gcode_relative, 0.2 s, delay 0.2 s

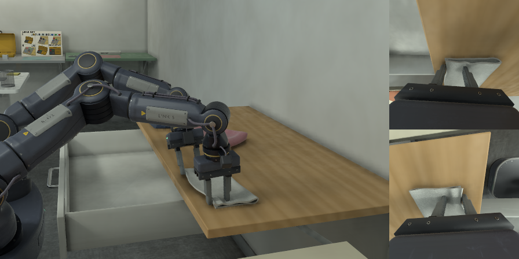R 626 -182 886, 10 5 -99, -100 0 -10, 39. L 612 18 888, 8 -41 -91, 100 0 9, 42. Base. Camera 267 -1079 1354, 29 91 -28, 95 -30 3

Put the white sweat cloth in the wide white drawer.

T1 G91 G1 X1.6 Y-0.1 Z0.1 A-0.1 B0.3 C0.4 S32.9
T2 G91 G1 X1.5 Y0.6 Z0.8 A-0.3 B-0.2 C0.0 S35.6
